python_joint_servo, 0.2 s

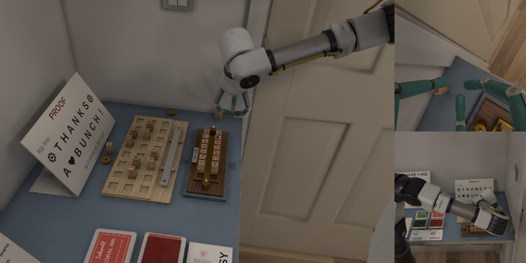R joints 19 72 -50 113 38 -82 -65, 441 -540 77, 11 -40 -91, -30 86 -41, 23, tips 0 -27 200, 12 6 200, -12 7 199. Torso joints 488. Base. Camera 138 265 691, 36 -68 -64, -86 -50 5
arm.servo_j([0.332, 1.258, -0.868, 1.974, 0.671, -1.432, -1.131])
arm.gripper.move(0.023)
arm.move_thumb(0.000, -0.027, 0.200)
arm.move_index(0.012, 0.006, 0.200)
arm.move_middle(-0.012, 0.007, 0.199)
torso.move(0.488)
base.move(0.000, 0.000, 0.000)

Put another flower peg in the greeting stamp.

arm.servo_j([0.443, 1.233, -0.949, 1.893, 0.691, -1.425, -1.691])
arm.move_thumb(0.000, -0.028, 0.199)
